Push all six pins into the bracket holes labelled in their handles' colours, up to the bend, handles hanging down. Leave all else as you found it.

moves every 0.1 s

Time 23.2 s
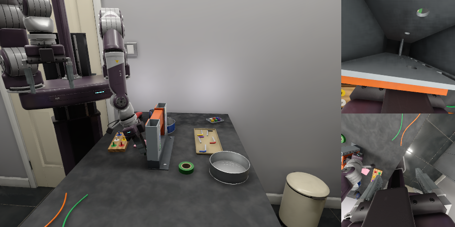C520 R410537400500600499418500443094e366440436 L473610431536593497491500400007e445491455

L500499501500500500507
L500500501
hold
L499499501
L489498501
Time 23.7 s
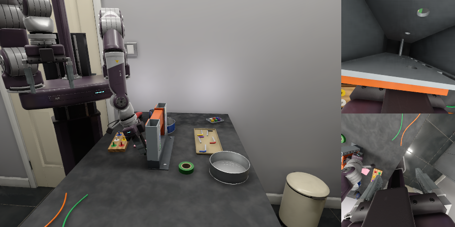C520 R410537400500600499418500443094e366440436 L473610431536593497491500400014e445491455

L480498502500500499500
L485498502
hold
hold
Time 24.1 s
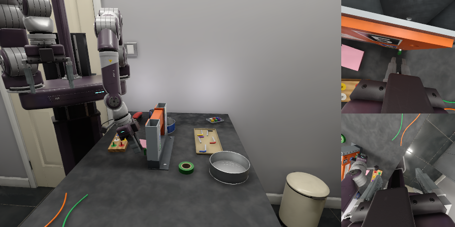C520 R410537400500600499418500443094e366440436 L467610431537593497491500400014e441490455

L500500501500500500486
hold
hold
hold
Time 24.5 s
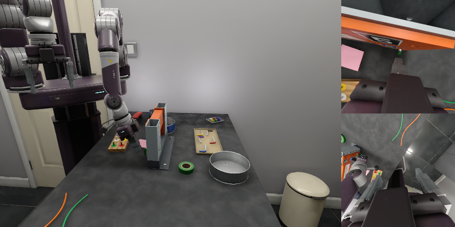C520 R410537400500600499418500443094e366440436 L467610431537593497491500400000e441491455

L501499501
L506499500
L510500500
L509500500
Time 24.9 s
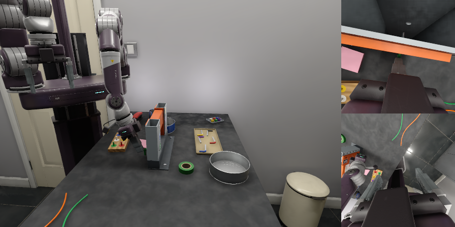C520 R410537400500600499418500443094e366440436 L470610431537593497491500400000e443491455

L506499500
L503499500
hold
L503500500
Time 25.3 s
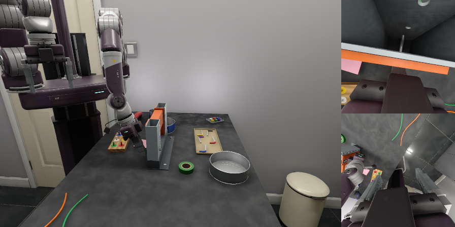C520 R409537400500600499418500443094e366440436 L471610431537593497491500400000e444491455

hold
hold
L499500500
L495497500
L492483501
